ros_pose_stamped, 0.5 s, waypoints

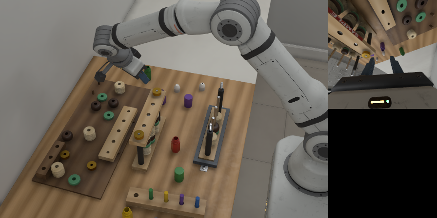R 626 -154 196, -23 -42 -88, 89 -46 -1, 45. Base. Camera 274 777 1082, 19 -66 -72, -96 -27 -1
pose: {position: {x: 0.6264, y: -0.1538, z: 0.1963}, orientation: {x: 0.828, y: 0.503, z: -0.213, w: 0.122}}
gripper: {position: 0.0453}
base: {forward: 0.0000, left: 0.0000, turn_left: 0.000}

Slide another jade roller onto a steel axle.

pose: {position: {x: 0.7393, y: -0.1840, z: 0.1934}, orientation: {x: 0.649, y: 0.721, z: -0.167, w: 0.179}}
